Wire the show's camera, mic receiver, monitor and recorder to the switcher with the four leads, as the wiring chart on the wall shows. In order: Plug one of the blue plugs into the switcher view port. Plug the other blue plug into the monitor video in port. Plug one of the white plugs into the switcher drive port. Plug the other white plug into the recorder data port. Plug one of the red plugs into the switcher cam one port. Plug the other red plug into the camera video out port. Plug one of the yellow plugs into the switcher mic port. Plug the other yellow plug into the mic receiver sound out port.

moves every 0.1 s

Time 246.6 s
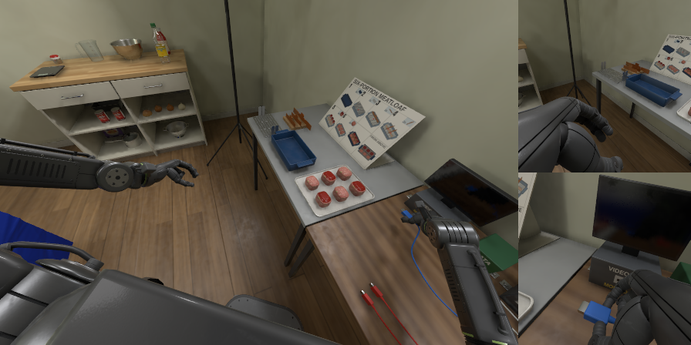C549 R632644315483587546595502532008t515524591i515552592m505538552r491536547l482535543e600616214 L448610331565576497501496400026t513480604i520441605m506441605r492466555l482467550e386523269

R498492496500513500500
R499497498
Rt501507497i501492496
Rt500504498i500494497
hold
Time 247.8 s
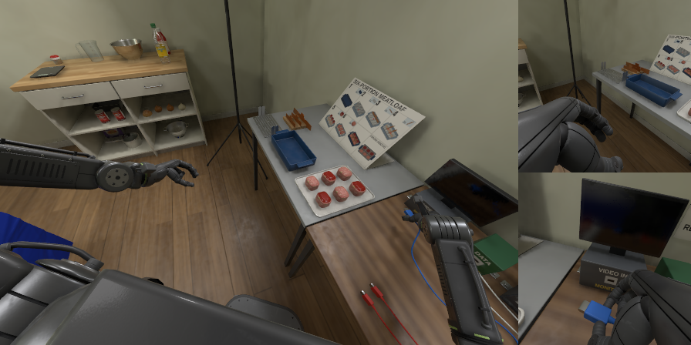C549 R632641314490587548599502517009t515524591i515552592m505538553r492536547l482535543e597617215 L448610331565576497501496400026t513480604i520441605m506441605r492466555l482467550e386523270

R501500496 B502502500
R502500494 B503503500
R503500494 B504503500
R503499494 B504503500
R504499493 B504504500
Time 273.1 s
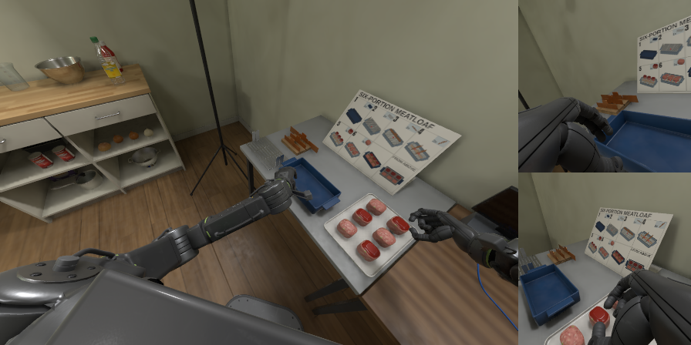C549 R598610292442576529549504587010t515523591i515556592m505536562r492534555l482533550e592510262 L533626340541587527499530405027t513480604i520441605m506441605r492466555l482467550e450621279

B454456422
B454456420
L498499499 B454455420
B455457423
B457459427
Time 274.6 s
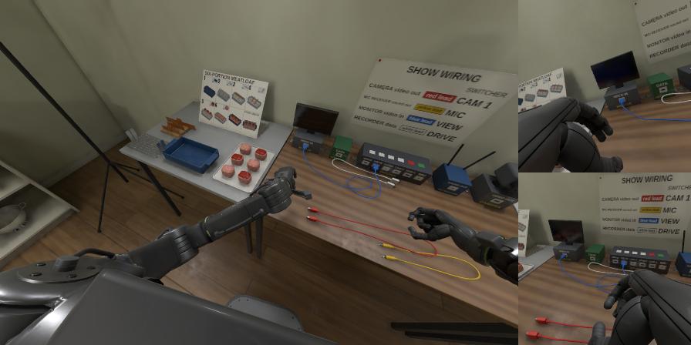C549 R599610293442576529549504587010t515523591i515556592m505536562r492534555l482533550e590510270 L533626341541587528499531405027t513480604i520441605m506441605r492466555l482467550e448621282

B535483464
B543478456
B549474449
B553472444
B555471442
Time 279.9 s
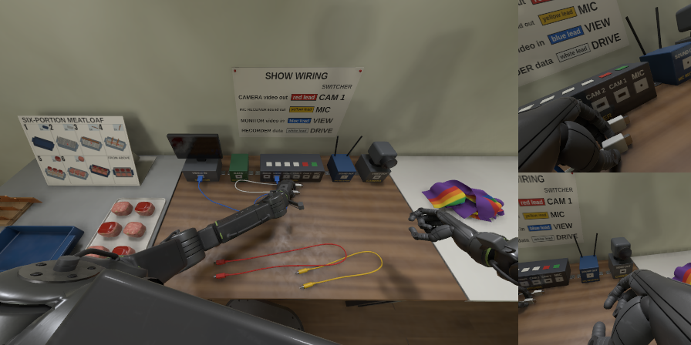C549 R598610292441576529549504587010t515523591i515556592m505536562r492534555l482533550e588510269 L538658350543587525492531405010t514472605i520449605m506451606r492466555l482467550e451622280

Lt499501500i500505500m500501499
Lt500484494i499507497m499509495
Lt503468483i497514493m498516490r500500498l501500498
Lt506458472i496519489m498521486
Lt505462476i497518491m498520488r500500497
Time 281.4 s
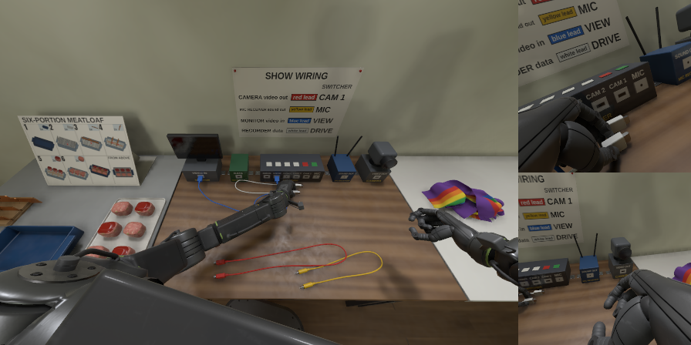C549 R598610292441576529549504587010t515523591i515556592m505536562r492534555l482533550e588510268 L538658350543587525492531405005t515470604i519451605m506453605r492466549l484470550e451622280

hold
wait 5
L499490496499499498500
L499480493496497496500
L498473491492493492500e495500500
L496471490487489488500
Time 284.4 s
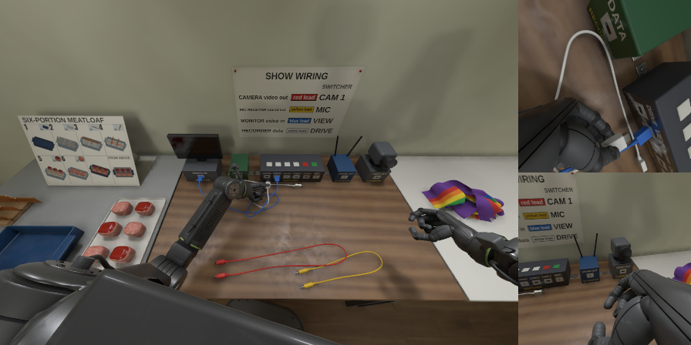C549 R598610292442576529549504587010t515523591i515556592m505536562r492534555l482533550e589510269 L509648350592516536523404485005t515470604i519451605m506453605r492466549l484471550e440628263

L499519516e501496513
L499511518
L499505514498498498500
L499502508
hold
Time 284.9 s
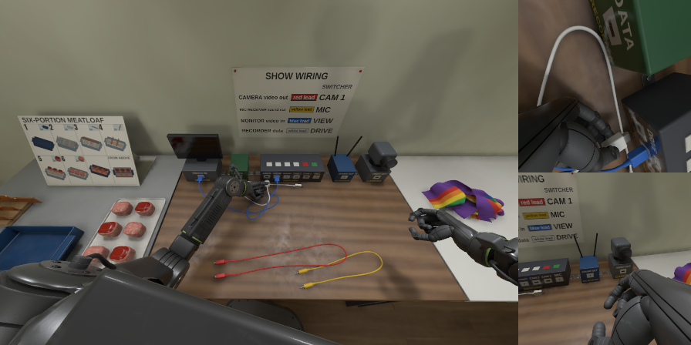C549 R598610292442576529549504587010t515523591i515556592m505536562r492534555l482533550e589510268 L509652355591513540517402493005t515470604i519451605m506453605r492466549l484471550e441626267

hold
hold
L500499504502500504500
L500498509504501506500
L500498510504501506500
L499498508
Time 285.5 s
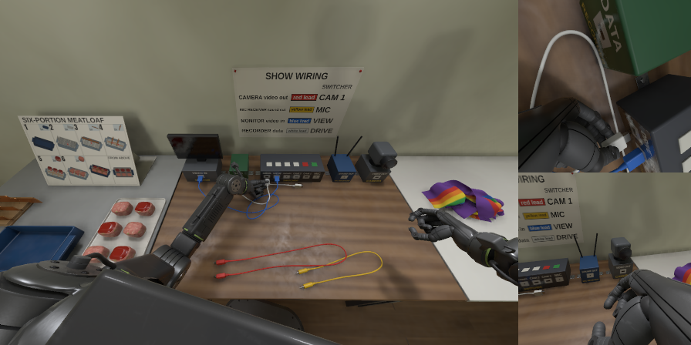C549 R598610292442576529549504587010t515523591i515556592m505536562r492534555l482533550e589510269 L509652358590516540521403490005t515470604i519451605m506453605r492466549l484471550e442626270

L499499505
L499499505
L499499505
L499499505
hold
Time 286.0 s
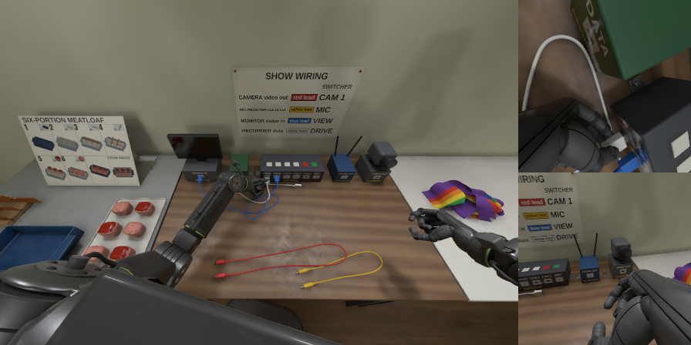C549 R598610292442576529549504587010t515523591i515556592m505536562r492534555l482533550e589510269 L509652360590517540523403489005t515470604i519451605m506454605r492466549l484471550e442625272

hold
hold
L500499503
L500499505
L500498506
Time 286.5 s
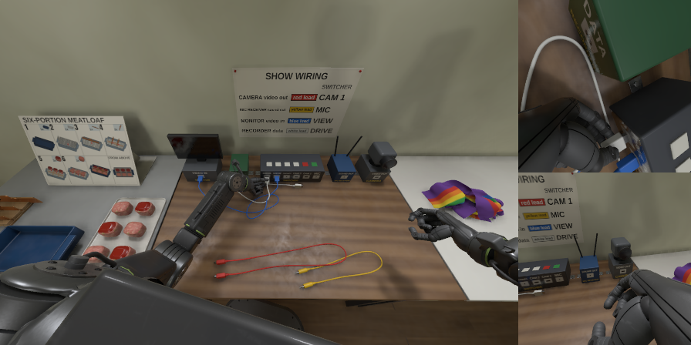C549 R598610292441576529549504587010t515523591i515556592m505536562r492534555l482533550e589510269 L509652361590517540523403489005t514470604i519451605m506453605r492466549l484471550e443625272

L500498508
L501497508
L501497509
L501497510
L501496511
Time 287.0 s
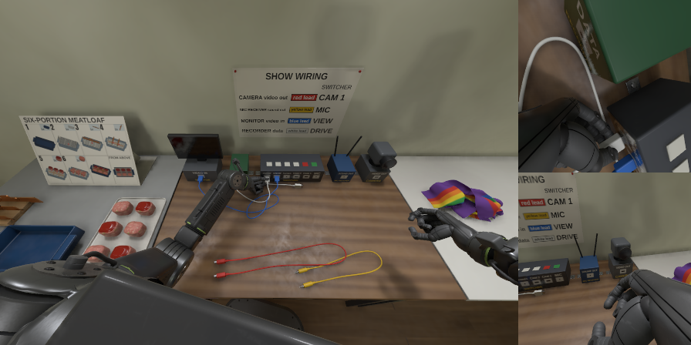C549 R598610293441576529549504587010t515523591i515556592m505536562r492534555l482533550e589510270 L509652363590517539523403490005t512470604i519451605m506453605r492466549l484471550e443624275

hold
hold
hold
hold
L501497508
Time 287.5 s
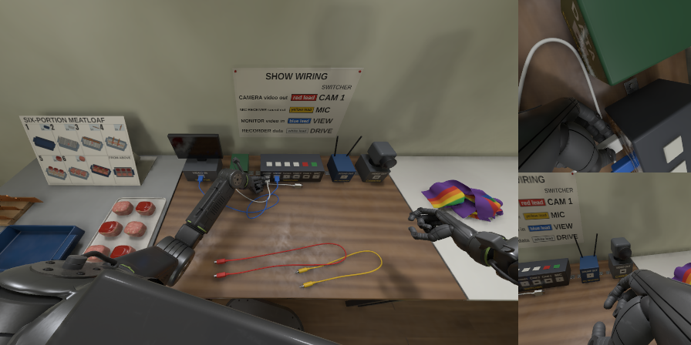C549 R599610293442576529549504587010t515523591i515556592m505536562r492534555l482533550e589510270 L509652363590518539523403490005t510469603i519450605m506452606r492466549l484471550e444624275

L501496509
L500496510
L500496508
hold
L501496507
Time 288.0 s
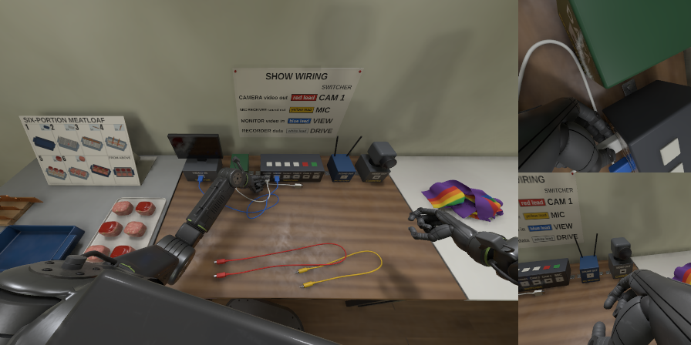C549 R599610293442576529549504587010t515523591i515556592m505536562r492534555l482533550e589510270 L509651364590518539523403490005t509469603i519450605m506452606r492466549l484471550e444624276

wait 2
L501497505
L500498503
L500499501
L500500500
L500500500
hold
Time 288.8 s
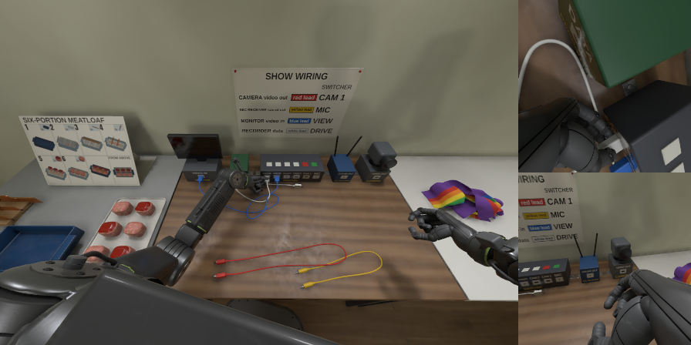C549 R598610293441576529548504587010t515523591i515556592m505536562r492534555l482533550e589510269 L509652363590517540523403490005t511469603i519450605m506453606r492466549l484471550e444624275

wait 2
L500499501t503485494i499508497m499508496l500500501
L500498501t499500500i500501500m500501500l500499500
Lt500501500i500499500m500499500l501500500
L500498500t500501500i500498500m500498500l501500500
L500498496t501501500i500498500m500498500
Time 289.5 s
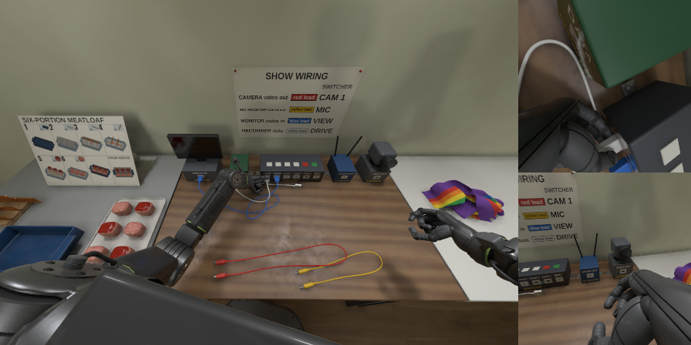C549 R598610292442576529549504587010t515523591i515556592m505536562r492534555l482533550e589510269 L509651363590517540523403489010t510472604i519448605m506450606r492466548l484471550e444624274

L500498492t501502500i500497500m500498500
L500500493t501505500i500495500m500493499r500500502l500499500
L499501496m499495499
L499501499t501503501i501498500r500501505l499498499
Lt501501501i501501500m499500500l499498499
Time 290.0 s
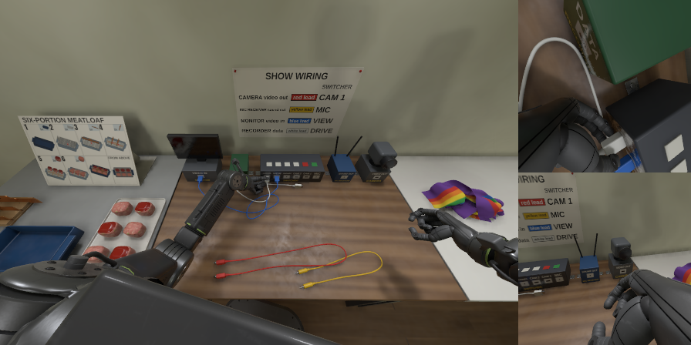C549 R598610292442576529549504587010t515523591i515556592m505536562r492534555l482533550e589510269 L509651362590517540523403489020t511477604i520443605m505445605r492466552l483470550e443625273

Ll499498500
L500500500t501500500r500500502l500498500
Lm500499500
Ll500499500
Lt500497500i500503500m500503500r500500501
Lt500495500i500505500m500505500
Li500505500
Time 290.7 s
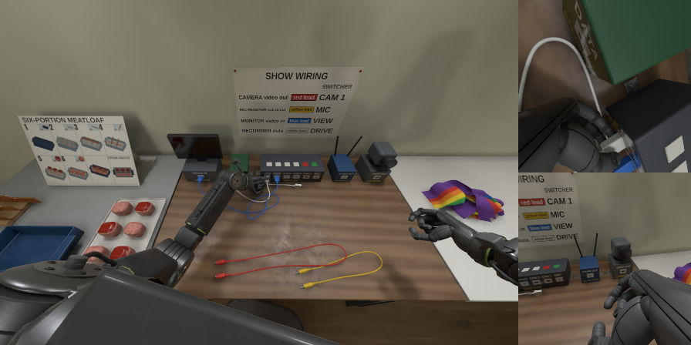C549 R598610292441576529549504587010t515523591i515556592m505536562r492534555l482533550e589510269 L509652362590517540523403489012t512474604i520448605m505449605r492467555l482467550e443624273

Lt500495500i500505500m500505500
Lt500495500i500505500m500505500
Lt500501500i499500500m500505500
Lt501491497i499505498m500504498
Lt503474488i497514494m499511493r500499498l500500498
Lt506461477i496521490m499518488r500500497
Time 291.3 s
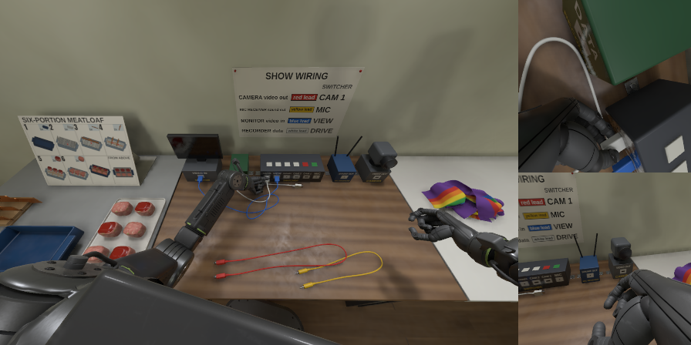C549 R598610292442576529549504587010t515523591i515556592m505536562r492534555l482533550e589510268 L509652362590517540523403489007t513471604i520450605m505453605r492467555l482467550e443624273

L499499499t506459473i495523489m498520487l501500498
Li495523488m499520487r500500498l501499498
Lr500500498
Lr500500498l500500498
Lr500500498l500500498
hold
Lr500500498l500500498
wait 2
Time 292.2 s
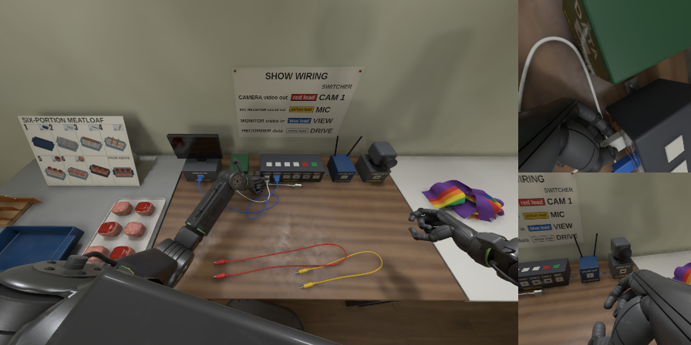C549 R598610292441576529549504587010t515523591i515556592m505536562r492534555l482533550e589510269 L509652362590517540523403489005t513469604i521451605m505453605r492467549l482467544e443624273

L499499501r499499499l500499499
L499499503
L499498505
L499498506
L500497507r500499499l500499499
L500497509
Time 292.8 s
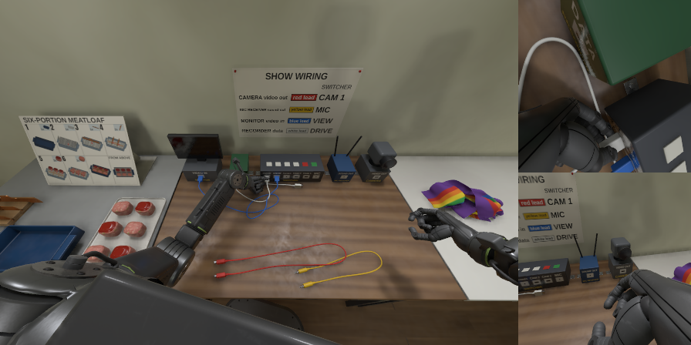C549 R598610293441576529549504587010t515523591i515556592m505536562r492534555l482533550e589510269 L509652363590517540523403490005t512469604i520451605m505453605r491465547l482465543e444624275

hold
hold
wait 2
L499498505
L499498503
L499499501
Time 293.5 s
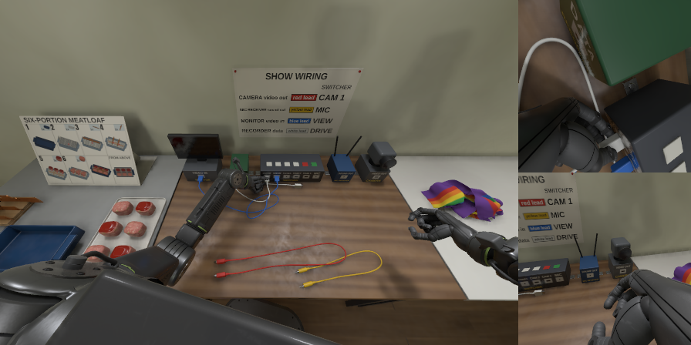C549 R598610293441576529549504587010t515523591i515556592m505536562r492534555l482533550e589510270 L509652364590517540523403490005t512469604i520451605m505453605r491465547l482465543e444624275

L499499500
L499499500
hold
hold
hold
L499498501t503477490i497512496m499511495
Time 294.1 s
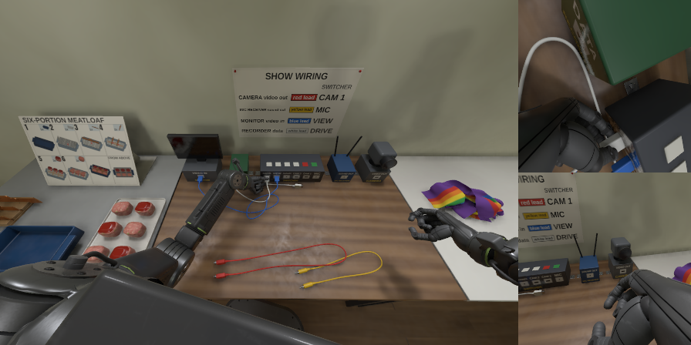C549 R598610292441576529549504587010t515523591i515556592m505536562r492534555l482533550e589510269 L509652362590517540523403490005t513469604i520451605m505453605r491465547l482465543e444624274

Lt499500500i500501500m500501500
L499497501t500501500i500499500m500499500
Lt500501500i501499500m501499500
L500498498t501501499i500498499m500498499
L500498495t501502499i500498499m500498499
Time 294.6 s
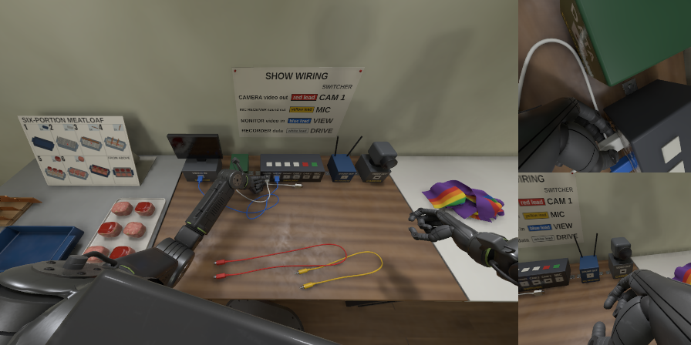C549 R598610292442576529549504587010t515523591i515556592m505536562r492534555l482533550e589510268 L509651362590517540523403489011t512472604i521447606m505450606r491465547l482465543e444624273

L499500495t501506500i500495499m500494499r500501503l500501503
L499501498t500505501i499495500m500494500
Lt500503501i499497500m500496500r500501506l501502505
Li500501500l500500503
Li500502500
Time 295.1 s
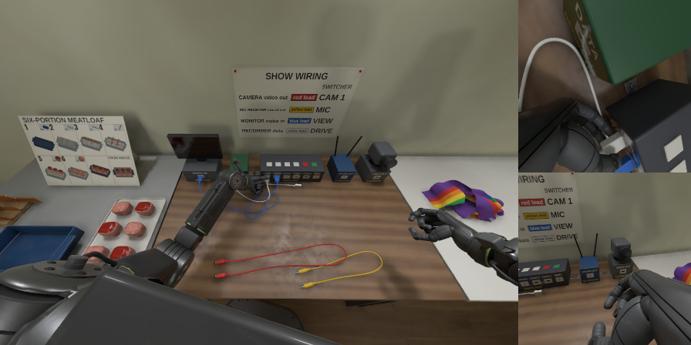C549 R598610292442576529549504587010t515523591i515556592m505536562r492534555l482533550e589510269 L509651362590517540523403489020t513477604i520443605m505445605r492466552l482467547e443625273

Lr500500502l500500501
Lm501499501r500500502l500500501
hold
Lt500497500i500502500m501501501l501501502
Lt500495500i500505500m500505500
Lm500506500
Lt500495500i500505500m500506499
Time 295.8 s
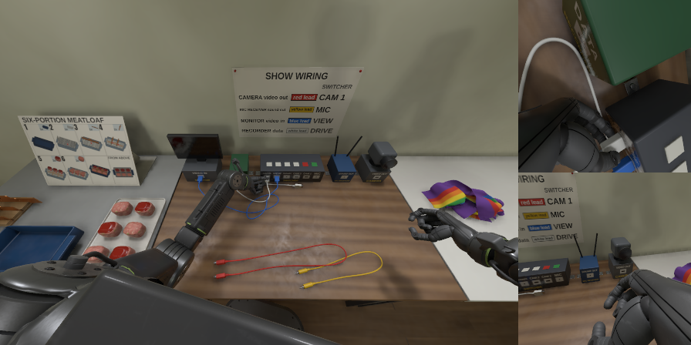C549 R598610292442576529549504587010t515523591i515556592m505536562r492534555l482533550e589510268 L509652362590517540523403489012t513473605i520448605m506449606r492466555l482467550e444625273

Lt500495500i500505500m500506500
Lt500501500i500501500m500506500
Lt501491497i499505498m499504498
Lt503474488i497513495m499511493r500500498l500500498
Lt506461476i496520490m498518487
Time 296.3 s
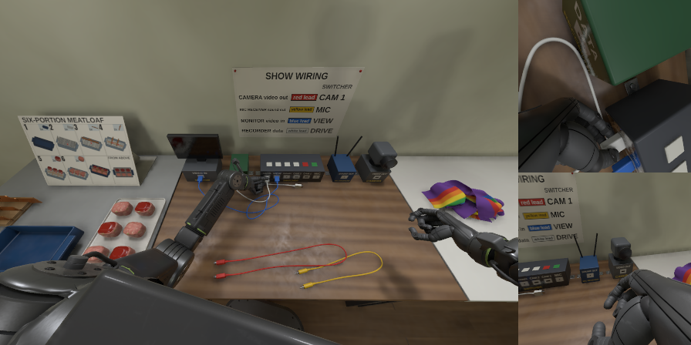C549 R598610292442576529549504587010t515523591i515556592m505536562r492534555l482533550e589510268 L509652362590517540523403489006t513470604i519451605m506453605r492466554l482467549e443625273

Lt506459473i496522489m498520487r500500497
Lm497520486l501500498
Lr500500498
Lr500500498l501499498
Lr500500498l500500498
hold
Lr500500498l500500498
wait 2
L499499501t505461474r500499498l500499499
L499499503
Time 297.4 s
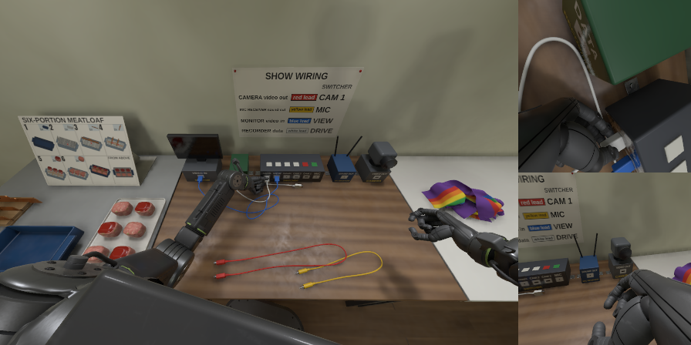C549 R598610292441576529549504587010t515523591i515556592m505536562r492534555l482533550e589510269 L509652362590517540523403489005t514469604i520451605m506453605r492466549l482467544e444625273

L500498504
L500498506
L500498507
L500497508i496522488r500499499l500499499
L500497508
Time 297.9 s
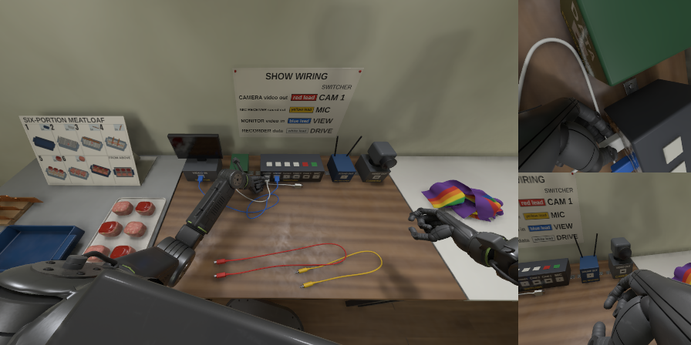C549 R598610293441576529549504587010t515523591i515556592m505536562r492534555l482533550e589510270 L509652363590517540523403490005t512469604i519451605m506453605r492465547l482466543e444624275

hold
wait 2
L500498504
L500499502
L499499500
L499500498
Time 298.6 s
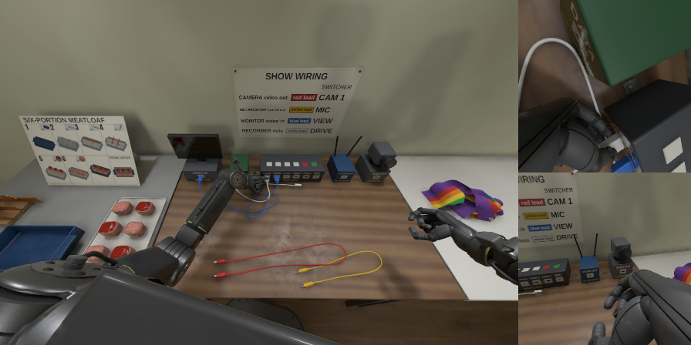C549 R598610293441576529549504587010t515523591i515556592m505536562r492534555l482533550e589510269 L509652363590517540523403490004t512469604i519451605m505453605r492465547l482465542e444624275

L499500497
L499499496
hold
hold
hold
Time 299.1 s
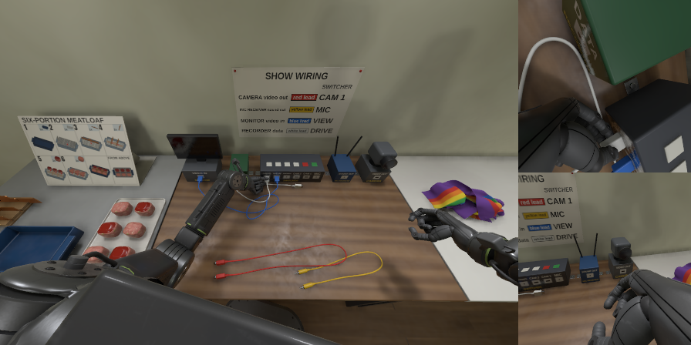C549 R598610292442576529549504587010t515523591i515556592m505536562r492534555l482533550e589510268 L509652362590517540523403489004t513469604i519451605m506453605r492465547l482465542e444625272

hold
L499499498t502477490i498512496m499511495
L499499499t499500500i500501500m500501500
L499498499t500501500i500499500m500499500
L499497499t500501499i500499499m499499499e497498504
Lt500501499i500498499m500498499
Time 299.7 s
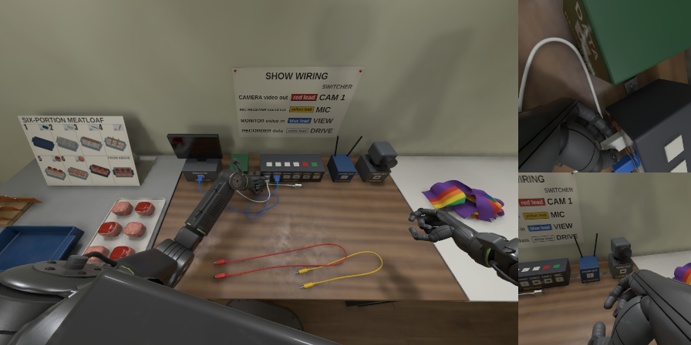C549 R598610292442576529549504587010t515523591i515556592m505536562r492534555l482533550e589510268 L509651362590517540523403489009t514472604i520448606m506451606r492465547l482465542e443625273

Lt500502499i500498499m500498499
L499498499t499506501i500495500m500494500r500500501l500501503
Lt499505501i500494500m499493500r500501505
Li500496500m499496500r500501504l500502505
Li500501500l500501502
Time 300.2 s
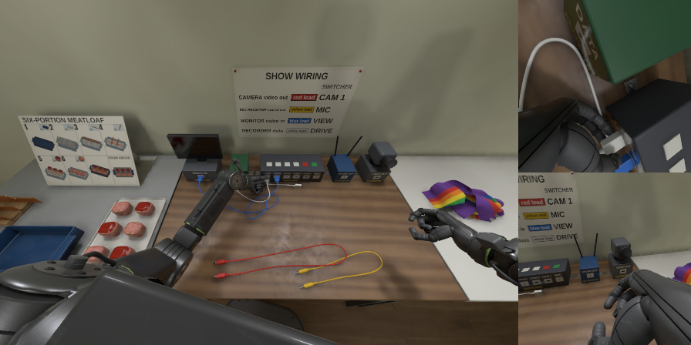C549 R598610292442576529549504587010t515523591i515556592m505536562r492534555l482533550e589510269 L509651362590517540523403489021t513477604i520442605m505444605r492466551l482467546e443624273

L497498499r500500504l500500501
L486492494l501500501
L475485489501501501500r500500504
L472478486505504505500
L477473487510508509500l500500501
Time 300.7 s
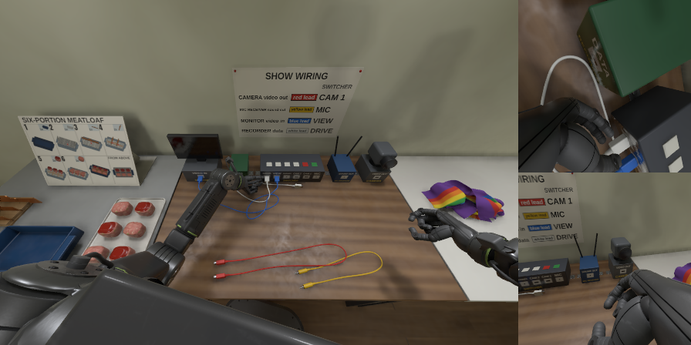C549 R598610292441576529548504587010t515523591i515556592m505536562r492534555l482533550e589510268 L502647359590518539525404486020t513477604i520444605m505444605r492466555l482467548e438625271

L485468489514511514500l500500501
L493466490518514517500l500500501
L504467490521516520500l500500501
L514471489522518521500l500500501
L523478488523519522500
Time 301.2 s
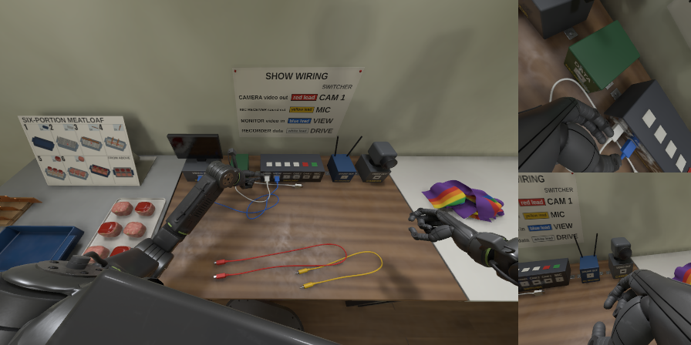C549 R598610292441576529548504587010t515523591i515556592m505536562r492534555l482533550e589510269 L502635355591533527542420457020t513477604i520444605m505444605r492466555l482467549e431622272

L528486489524519523500
L532492490524519523500
L533497491524519523500e508495515
L534500491524519523500
L533502492524520523500
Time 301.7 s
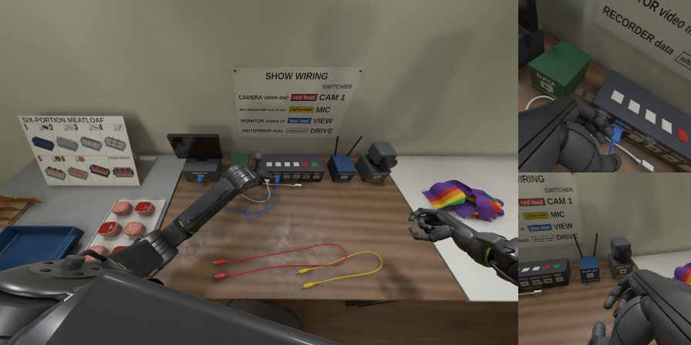C549 R598610292442576529549504587010t515523591i515556592m505536562r492534555l482533550e589510269 L514634351583553519547454425020t513477604i520444605m505444605r492466555l482467550e433620277

L533504492524520523500
L533506493524519523500
L534507495525519523500
L535508497524519523500
L535509501524519523500e520493516
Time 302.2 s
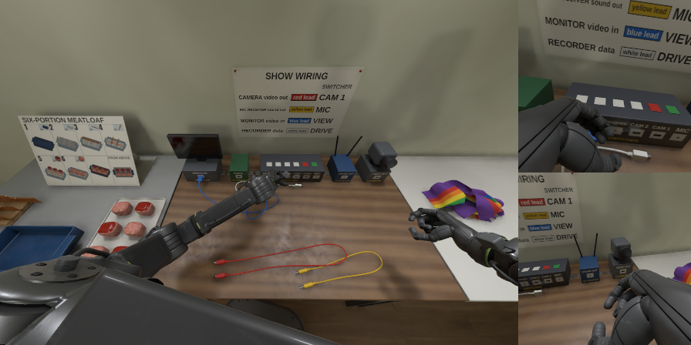C549 R598610292442576529549504587010t515523591i515556592m505536562r492534555l482533550e589510269 L527637349567571519532495405020t513477604i520444605m505444605r492466555l482467550e439619282

L534511504524519523500e521492517
L532513508523518522500e521491518
L529515512522517521500
L524515516520516519500
L519515518517514516500
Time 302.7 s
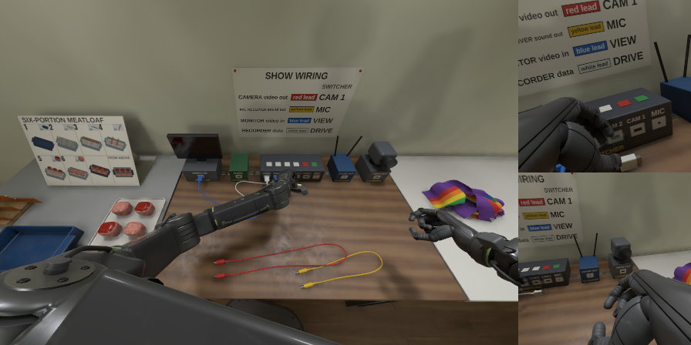C549 R598610292442576529549504587010t515523591i515556592m505536562r492534555l482533550e588510268 L539643354550582529505530405020t513477604i520444605m505444605r492466555l482467550e447616288

L512510514512510511500
L505506508
hold
hold
hold
hold
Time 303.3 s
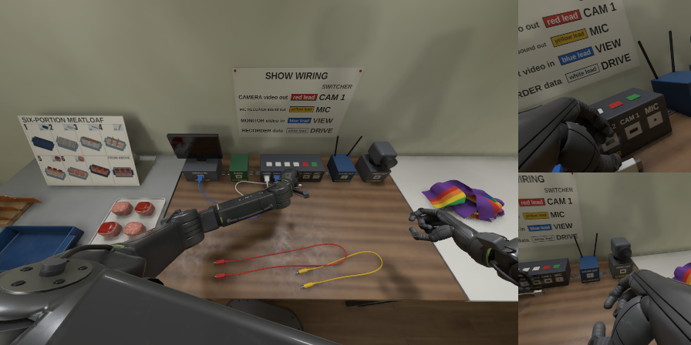C549 R598610292442576529549504587010t515523591i515556592m505536562r492534555l482533550e588510268 L541645357546583532497538407020t513477604i520444605m505444605r492466555l482467550e450614291

L501508503500502500500t500503500i500497500m500497500
L504517506500505500500
L504525507500506500500t500503500i500497500
L503528505500506500500
L500529505m500495501
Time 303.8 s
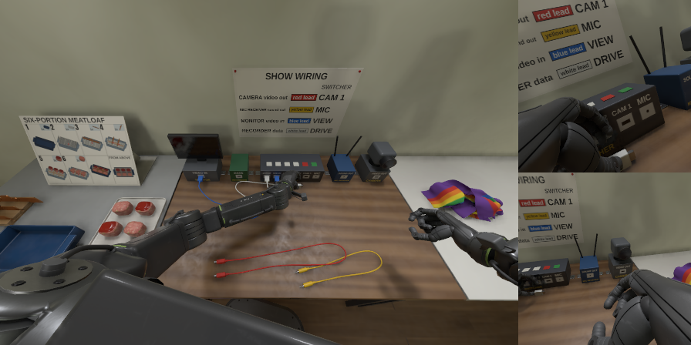C549 R598610293442576529549504587010t515523591i515556592m505536562r492534555l482533550e589510270 L543652359548582530491539408025t513480604i520441605m506445604r492466555l482467550e452615292

L499527506
L499519506m499493501e505499501
Le503497503
Lm499491501
Lm499490501
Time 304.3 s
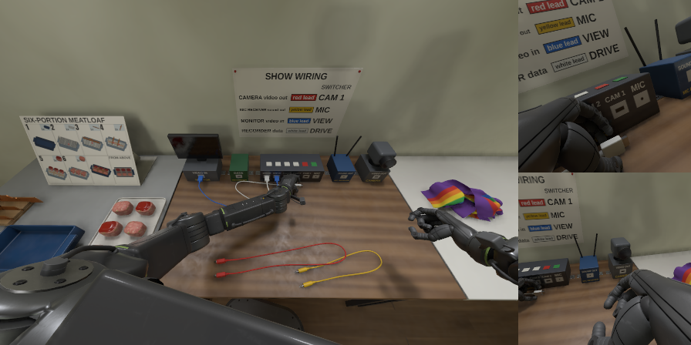C549 R598610293441576529549504587010t515523591i515556592m505536562r492534555l482533550e589510270 L543657359548582530490540409024t513480604i520441605m506445605r492466555l482467550e454616290

hold
Lm498489501
Lt500498500i500502500m499498501
Lt500496500i500504500m499503501
Lm499504500
Lt500496500i500504500m499504500
Lt499497500i500504500m500504500
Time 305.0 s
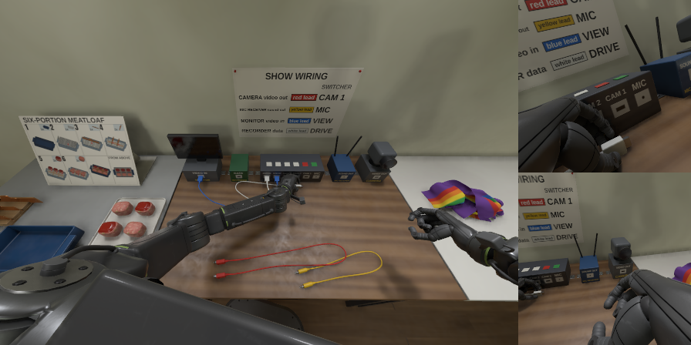C549 R598610293441576529548504587010t515523591i515556592m505536562r492534555l482533550e588510269 L543657359548582530490539409014t513475604i520445605m506452604r492466555l482467550e454615290

Li500504500m500503501
Lt499502500i500504500m500498501
Li500504500
Li500505500
Li500505500
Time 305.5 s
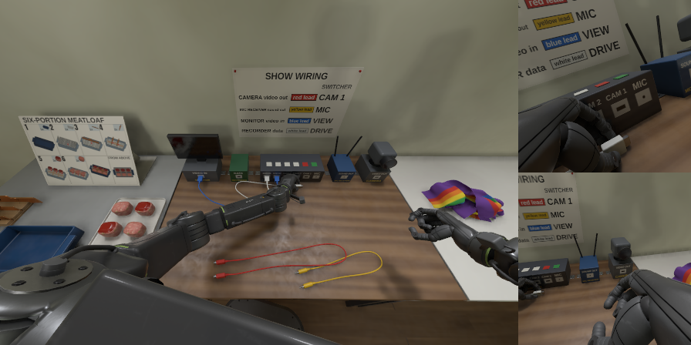C549 R598610292441576529549504587010t515523591i515556592m505536562r492534555l482533550e588510269 L543658359548583529490538408010t514475604i520451606m506454605r492466555l482467550e454615290

Lt500493499i499503499m499504499
Lt502476491i498510495m499512494r500500498l500500499
Lt505462479i496517491m498518489l500500498
Lt505461475i496520489m498519487r500500497l501500498
Lt505461475i495520490m497520487l501500498
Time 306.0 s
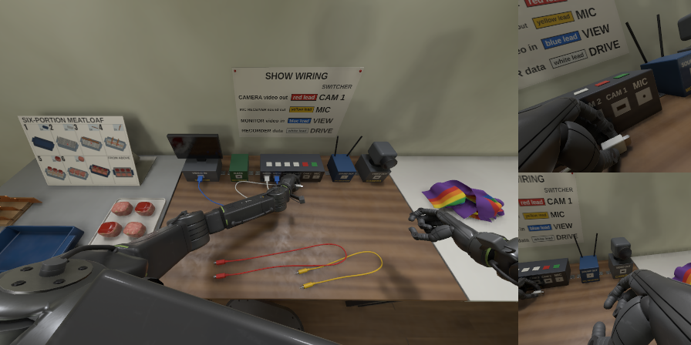C549 R598610292441576529549504587010t515523591i515556592m505536562r492534555l482533550e588510269 L543658359548583528490538408005t514471603i522453605m506455604r492466553l482467548e454615290

Lt505461475r499500498l501500498
Lm498521487r499500498
Li497522489r500500498l500500498
hold
Lt502467482i498519491m499517490r500500498l500500498
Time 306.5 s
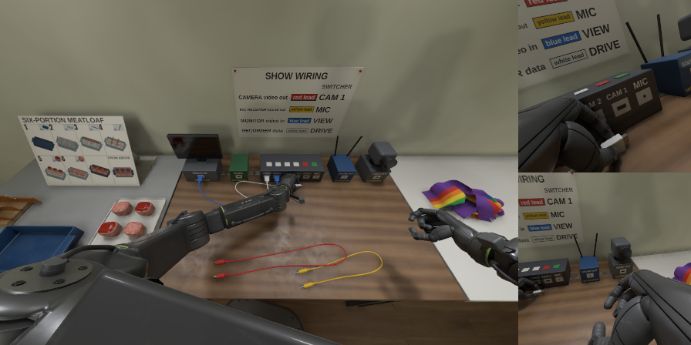C549 R598610292441576529549504587010t515523591i515556592m505536562r492534555l482533550e589510269 L543658359548583529490538408004t515471603i518452605m505456605r492466550l482467545e454615290

Lt501472486i498516492m499514491r500500498
Ll502502504
Li499516493
Lt500472486m499513492l502502504
Lm499512493l502502504
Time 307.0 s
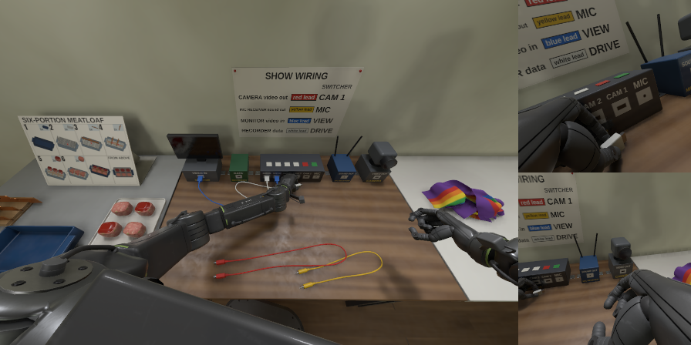C549 R598610292441576529549504587010t515523591i515556592m505536562r492534555l482533550e588510268 L543658359548583528490538408003t517471603i514453605m505457604r492466549l484469548e454615290

Lt498472486
Lt498473487i503515494l501501502
L499499499
hold
hold
